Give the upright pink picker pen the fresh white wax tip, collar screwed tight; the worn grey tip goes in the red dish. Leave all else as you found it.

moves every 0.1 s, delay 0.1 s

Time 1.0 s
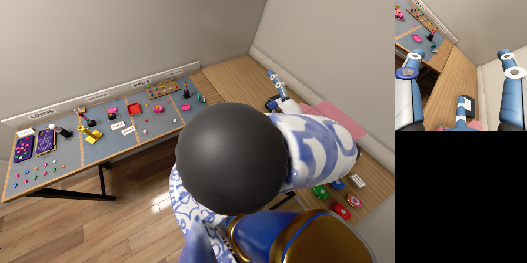C560 R554586334468529590586468540142t500418647i571541647m429541647e505528261

hold
Rt500506500i495497500m505497500
R500499500t500512500i490494500m510494500
Rt500511500i490494500m510494500
Rt500509499i491495499m509495499
Rt500506500i491495500m509495500
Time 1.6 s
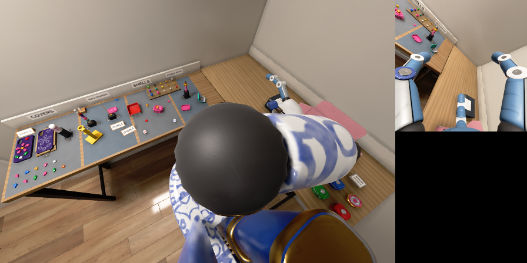C560 R554586334468529590586468540124t500430647i560535647m440535647e505528261

Rt500505500i490495500m510495500
Rt500506500i490494500m510494500
Rt500507500i490494500m510494500
Rt500508500i490494500m510494500
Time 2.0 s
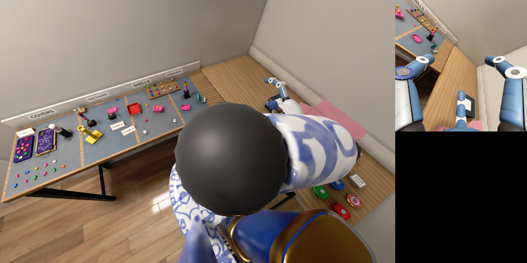C560 R554586334468529590586468540101t500437647i549528647m451528647e505528261

Rt500508500i490494500m510494500
Rt500508500i490494500m510494500
Rt500508500i490494500m510494500
Rt500509500i489494500m511494500
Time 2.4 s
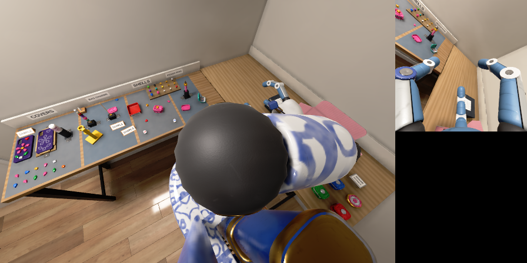C560 R554586334468529590586468540077t500447647i537522647m463522647e505528261

Rt500510500i489494500m511494500
Rt500512500i489494500m511494500
Rt500512500i495497500m505497500
Rt500512500i496498500m504498500
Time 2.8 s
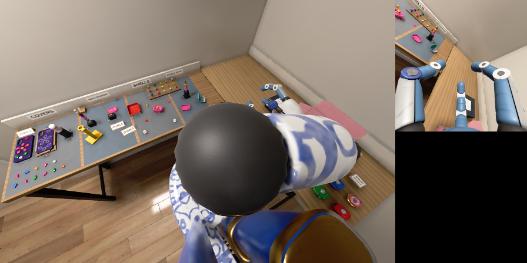C560 R554586334468529590586468540049t500460647i525515647m475515647e505528261

Rt500509500
Rt500506498i490494496m510494496
Rt500502500i499499500m501499500
Rt500503499i497498499m503498499
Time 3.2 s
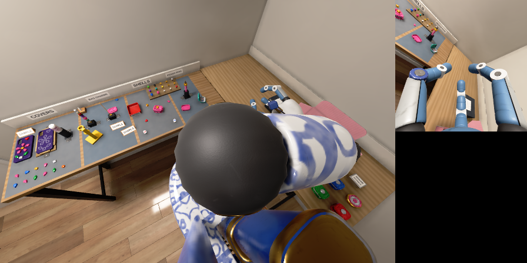C560 R554586334468529590586468540033t500471646i519511645m481511645e505528261

Rt500509498i492495497m508495497
Rt500501501i503502501m497502501
Rt500500501
Ri507504502m493504502
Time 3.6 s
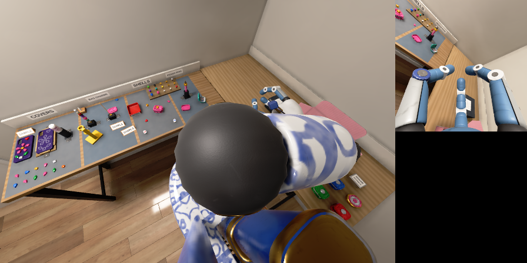C560 R554586334468529590586468540027t500476646i517510645m483510645e505528261

hold
hold
B503503500
B509510500
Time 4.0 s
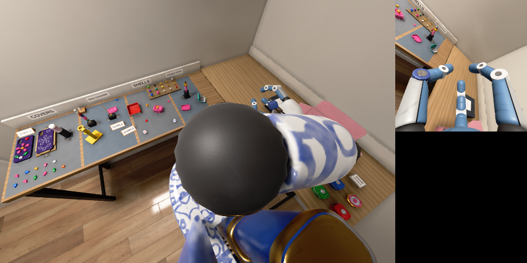C560 R554586334468529590586468540036t500474646i522513646m478513646e505528261

B518520500
B528530500
B535538500
B539543500
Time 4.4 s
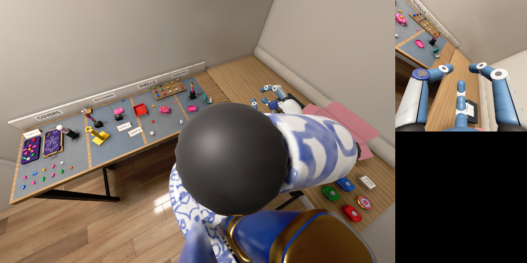C560 R554586334468529590586468540036t500474646i522513646m478513646e508528261

B542546500
B542546500
B540544500
B536539500
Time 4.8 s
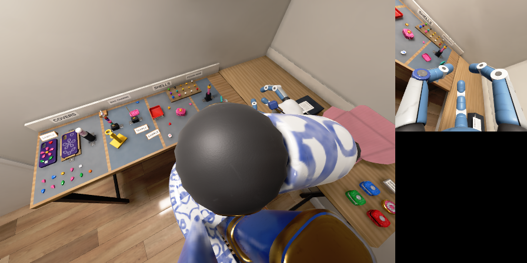C560 R554586334468529590586468540036t500474646i522513646m478513646e508528261

B529532500
B521523500
B512513500
hold
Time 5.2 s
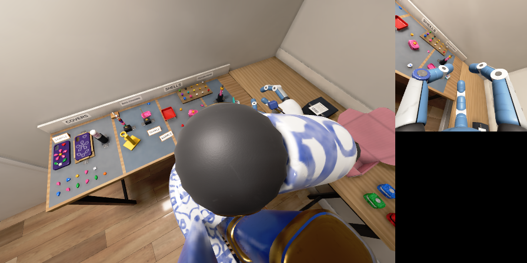C560 R554586334469529591586468540036t500474646i522513646m478513646e506528261

hold
hold
hold
hold
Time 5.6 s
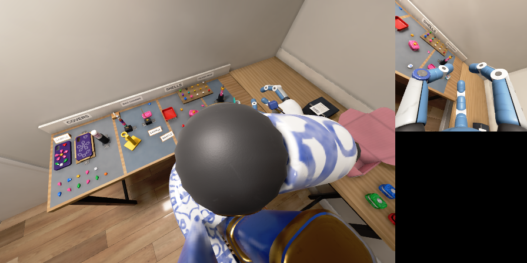C560 R554586334468529590586468540036t500474646i522513646m478513646e505528261

hold
hold
R502500502
R507501509499502499500
R514502518498505498500
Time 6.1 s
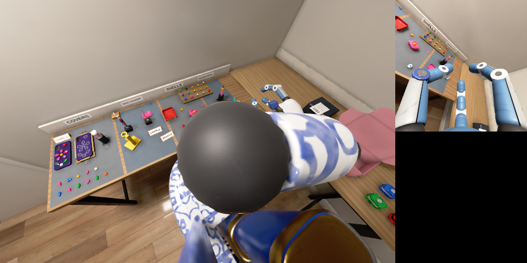C560 R555586335469529591586468540036t500474646i522513646m478513646e505528262

R521503528497508496500
R528503537496511495500
R532502547495514495500
R534502555496516496500
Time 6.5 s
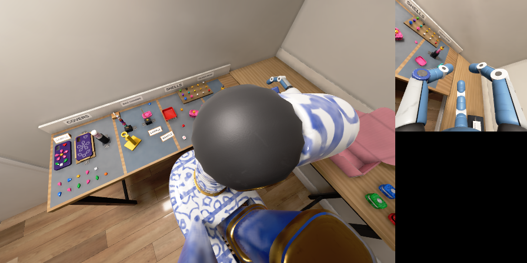C560 R565587348482535592588465531036t500474646i522513646m478513646e509527265

R532502561496518497500
R528502566496520498500
R519503568496522499500
R509506567496523501500
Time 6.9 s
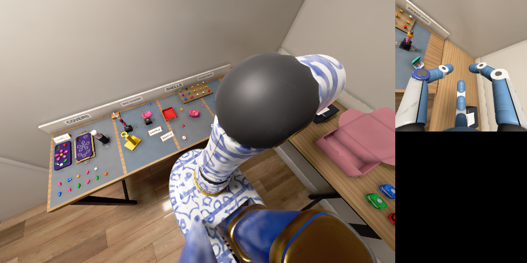C560 R579589375506542591592463511036t500474646i522513646m478513646e515526275

R497511563496523504500
R483517557495523507500
R470523548492522509500
R458529537490521510500
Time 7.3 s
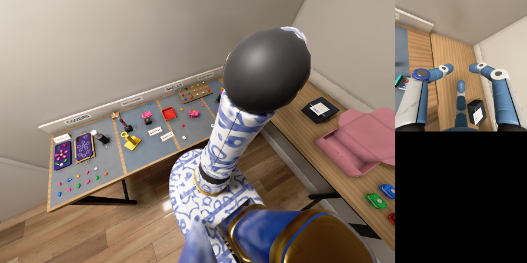C560 R577595400531551580594470483036t500474646i522513646m477513646e519526287

R449531525488519511500
R442533513486517511500
R438535502485514510500
R440532493484512509500
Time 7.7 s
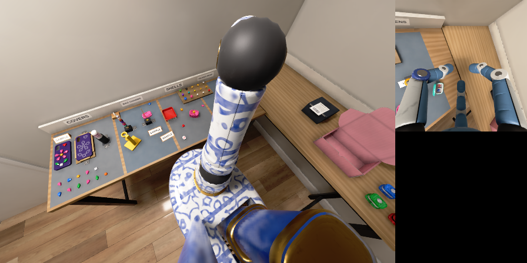C560 R555609408541569559590479463036t500474646i522513646m477513646e517528299

R445528487485509508500e496505518
R453522485486507507500e498505515
R464516486489505505500
R474511490492503504500
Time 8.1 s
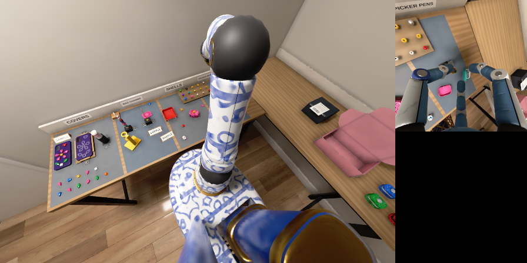C560 R533621402539584538587479456036t500474646i522513646m477513646e515530307

R487505495496502502500
hold
R500500499499500500500
hold
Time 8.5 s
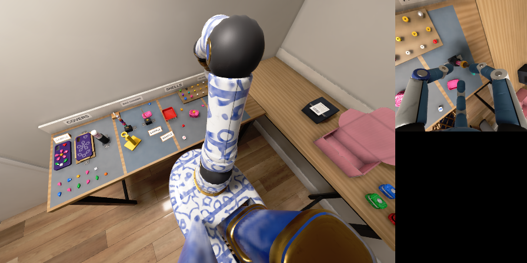C560 R528623400538586533587479455036t500474646i522513646m477513646e514531309

hold
R505502503499510509500
R510504505498521518500
R516506507496530524500
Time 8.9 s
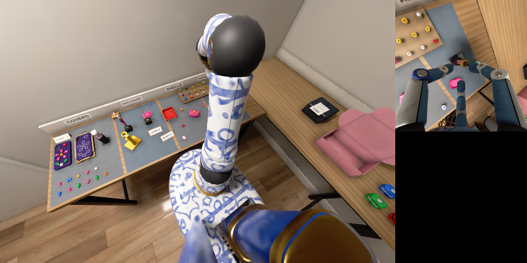C560 R529623401534590528583486446036t500474646i522513646m477513646e515531310

R517508507493537526500
R517511507491542525500
R516515507490543522500e524522533
R510517504494536514500e517517523
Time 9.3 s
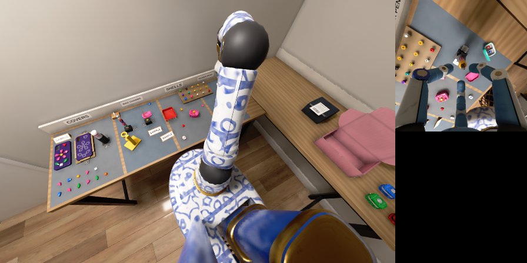C560 R535628403508600506543502410036t500474646i522513646m477513646e522537321

R505517502497529506500
R500514500499521501500
R500512500500515500500
R500507500
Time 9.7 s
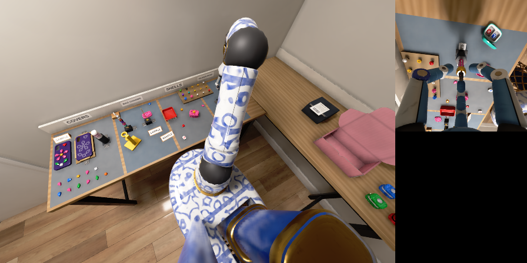C560 R536635403500600500505500400036t500474646i522513646m477513646e526543329

R500502500500502500500
hold
hold
Rt500505500i496498500m504498500e495499500
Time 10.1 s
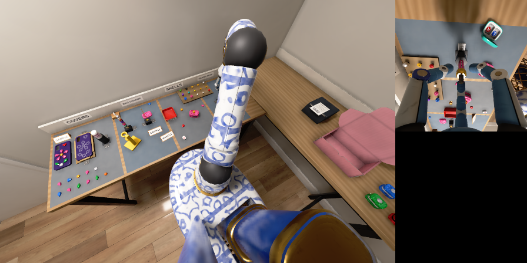C560 R536636403500600500500500400036t500474646i522513646m477513646e526543329

R501500500
Rt500505500i496498500m504498500
R501500500500499500500t500505500i496498500m504498500e495499500
Rt500505500i496498500m504498500
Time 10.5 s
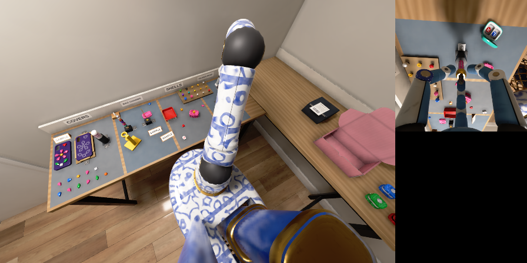C560 R537636404500600500501500400027t500480646i519511646m481511646e525543330

Rt500505500i496498500m504498500
Rt500505500i496497500m504497500
Rt500499500i496497500m500499500
R500500500500499500500t500499500i496497500
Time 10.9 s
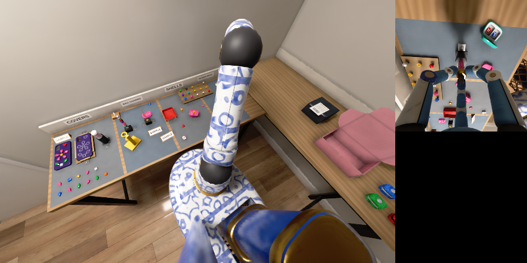C560 R537636404500600500501500400018t500484647i515509647m484510647e523543330

R500500500500495500500t500506497i494496496m508495496
R500500500500475500500t500513494i489494493m515492492
R500500500500453499500t500513494i489494493m515492492
R500500500501443499500t500513494i488493493m515491492
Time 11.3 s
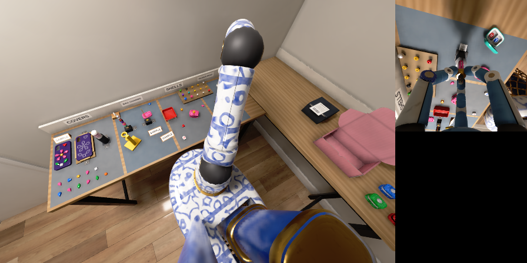C560 R537636404500600500526500404016t500485646i512508646m484508646e524543330

R500499499500441500500t500512495i491491494m515494493
R501499499500440500500i491488493m517496492e515502497
R501500499500440500500t500513493i491485492m518499492
R501499499500440500500t500515492i489484491m520498491
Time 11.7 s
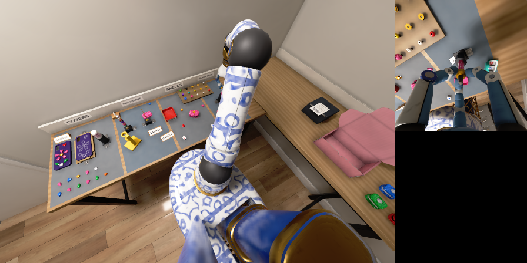C560 R537636403500600500591500458015t500484647i511510646m484505646e529543329

R501500500500440500500t500517491i486485489m519496490
R501500501500440500500i484486489m517494491e515503498
R501499501500441500500t500516492
R501499501500441500500i483486489
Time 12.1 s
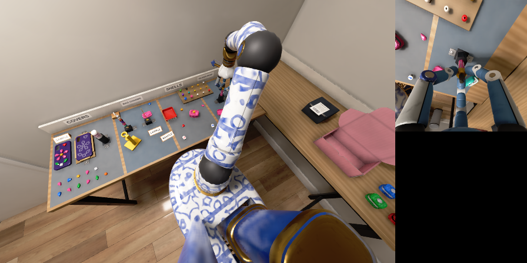C560 R536636403500600500590500544015t500485646i514508646m488507645e534544328

R501500501501440500500
R501500500501441500500e515504498
R500500500500441499500
R500500500500441499500
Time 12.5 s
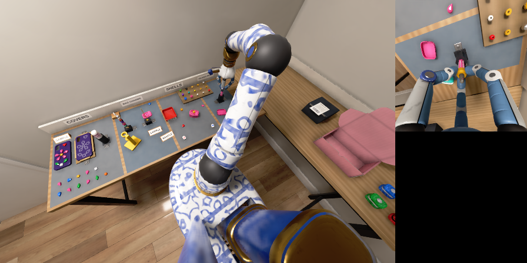C560 R537636403500600500523500597015t500485646i515508646m488508645e540545327

R500500500500440500500i483485488m515493492e517507499
R500500500500440500500
R500500500500441500500
R500500499500441499500
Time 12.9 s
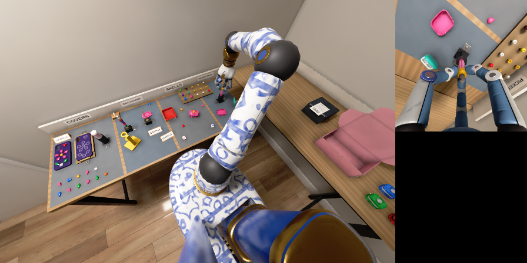C560 R537636404500600500440500580015t500485646i515508646m488508646e546548327

R500500499500441500500e517510500
R500500499500440500500
R500500499500440500500
R500500498501441499500e516512500
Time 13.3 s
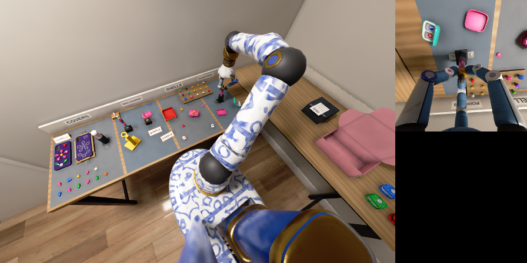C560 R536636404500600500400500504015t500485646i515508646m488508646e553552327

R501501498501441500500
R501501498500441500500
R501501499500441499500
R501501498500440499500e516516502
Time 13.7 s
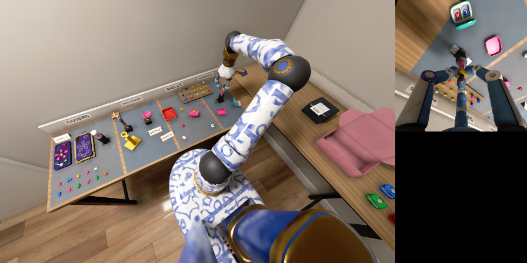C560 R536636404500600500433500426015t500485646i515508646m488508646e559557327

R501501498500441500500e519521503
R502501499500440500500i483484488
R501501499500444500500e512517503
R501501499500465500500
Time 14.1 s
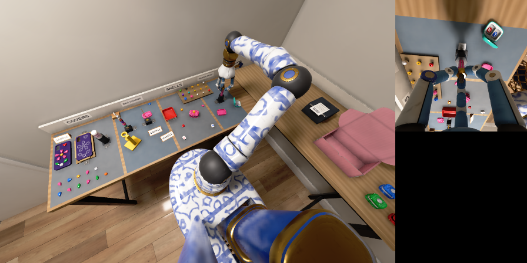C560 R536636404500600501515501401015t500485646i515508646m488508646e566565328

R502501499500487500500
hold
Rt501516492m514493492
Rt501513494i486489491m511495494
Rt500504498i495496497m504498498
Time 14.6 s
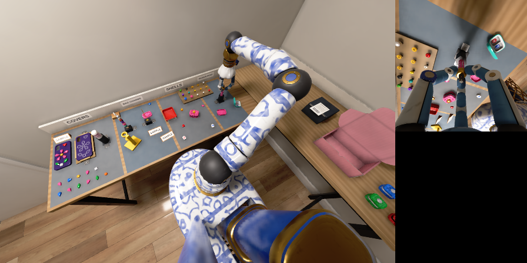C560 R536636403500600501536501407015t500484647i515507646m488507646e568567328

R501501500499502500500t500499500i501500500m500501500
R501501500499505500500t500499500i501501500m499501500
R501501500500511500500t500499500i502501500m499501500
R501501500500530499500t500498500i502501500m499501500
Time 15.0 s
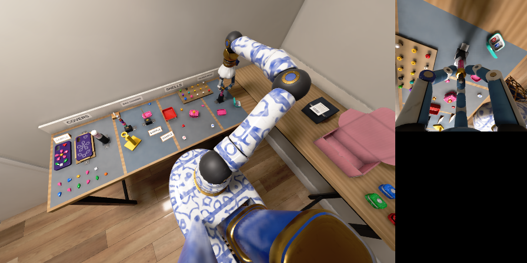C560 R537636404500600500531500405019t500482647i516508646m485508646e568567328

R500500500500549500500t500497499i503502500m497502499e491488498
R499500500500558500500t500497499i502501500
R500499500499559500500m498501499
R500499500499559500500e488486499
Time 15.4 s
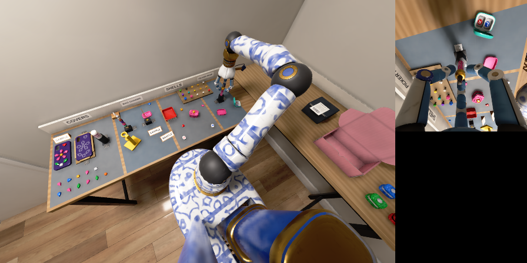C560 R537636403500600500463501407025t500479646i518510646m483510646e564562327

R500499500500560500500m499500501
R500500500500559500500i500501500m499500501
R499499500500559500500e486488499
R500499500500559500500i501501500
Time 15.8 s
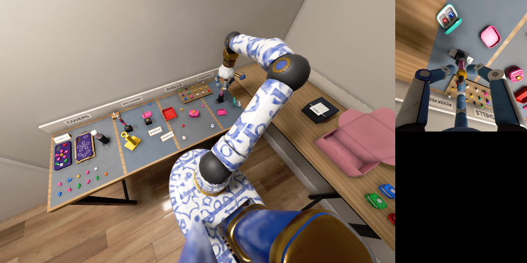C560 R537636403501600500405501469027t500478646i518510646m482511646e558556327

R500499500500559501500
R500499500500559501500
R500500500500559500500e486491500
R500500500500559500500
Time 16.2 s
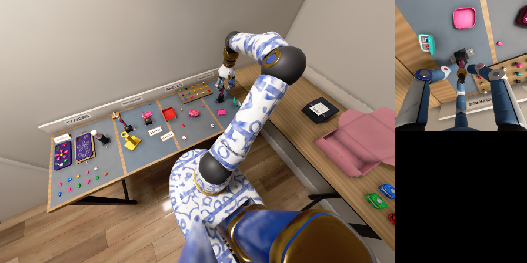C560 R537636403500600501416500554028t500478646i519511646m481511646e552551326

R500500500500559501500
R499499500500559501500
R500499500499559500500e486494502
R500499500499559500500
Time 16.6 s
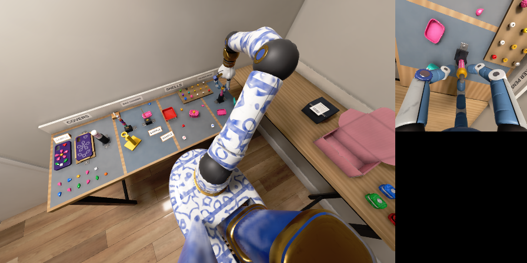C560 R537636403500600501487499599028t500478646i519511646m481511646e545547327

R500500500500559500500
R500500500500560500500
R500499500500559500500e488497501
R500499501500559500500
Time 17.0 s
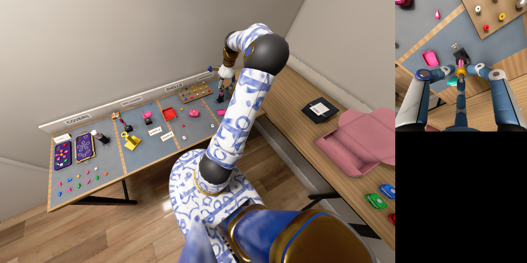C560 R537636403500600500568500573028t500478646i519511646m481511646e539545328

R500499500500559500500
R499500500501559500500
R500500500501559500500e489497500
R500499500500558500500
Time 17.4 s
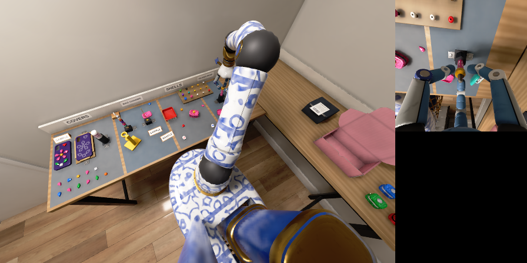C560 R537636403500600500600500495028t500478646i519511646m481511646e533544328

R500500500500559501500
R499500500500560501500
R500500500500559500500
R500499500500558500500e490499502
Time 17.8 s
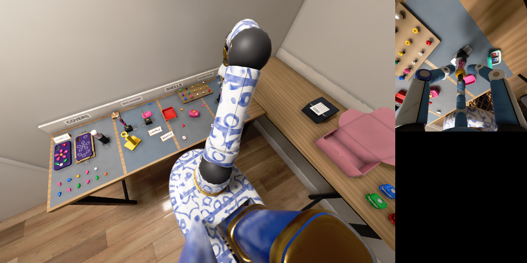C560 R537635403500600500560500420028t500478646i519511646m481511646e528543329

R500499500500554500500
R500499500500535500500
R500500500500513500500
hold
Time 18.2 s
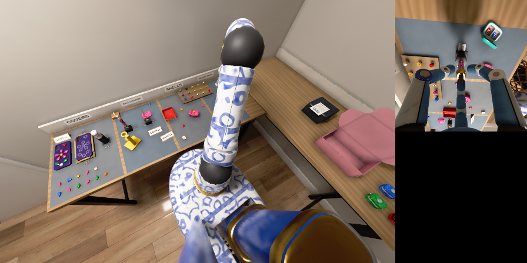C560 R537635403500600500501500400028t500478646i519511646m481511646e524543329

hold
R499500500t500502500i498499500m502499500
Rt500504500i496498500m504498500
Rt500504500
Rt500504500i496498500m504498500
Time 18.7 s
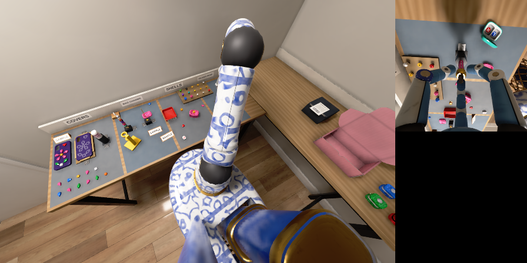C560 R537635403500600500501500400024t500480646i518510646m483510647e524543329

R500500500500499500500t500504500i496498500m504497500
R500500500500495500500t500504500i496498500m500499500
R500500500500475500500t500502499i498499499m503498498
R500500500500454499500t500505497i494496496m508495495
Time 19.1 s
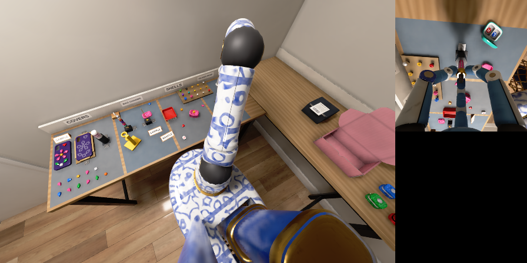C560 R537635403500600500504500400018t500483647i515509647m485509647e524543329

R501500500500443499500t500508496i490493494m514493493e514501498
R501500500500441500500t500509496i489493494m514493493
R501500500500440500500i490494494
R500500500500440500500
